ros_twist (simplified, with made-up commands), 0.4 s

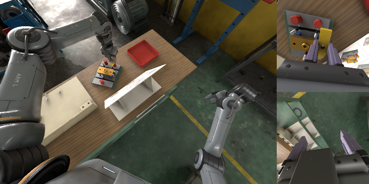R 542 -360 125, 0 0 -100, -74 -67 0, 94. L 602 374 150, 0 0 -100, 11 -99 0, 26. Base. Camera 212 20 776, 34 13 -93, 37 -93 0

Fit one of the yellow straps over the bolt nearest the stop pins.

right_twist: {linear: {x: 0.000, y: 0.000, z: 0.000}, angular: {x: 0.00, y: 0.00, z: 0.00}}
right_gripper: {position: 0.094}
left_twist: {linear: {x: -0.002, y: 0.012, z: -0.013}, angular: {x: 0.00, y: 0.00, z: 0.00}}
left_gripper: {position: 0.000}
cmd_vel: {linear: {x: 0.000, y: 0.000}, angular: {z: 0.000}}
